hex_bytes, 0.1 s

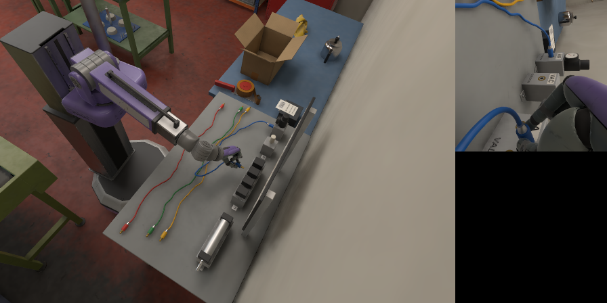R 144 1033 551, 57 75 -33, 51 0 86, 0, tips 15 37 121, 16 62 122, 7 33 70, -8 29 65, -17 31 56. Base. Camera 1126, 8 86 51, 100 -10 0

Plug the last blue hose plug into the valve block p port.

82F7E78648307DF83CFF6813802809800800800800800800800800800800800800800800800
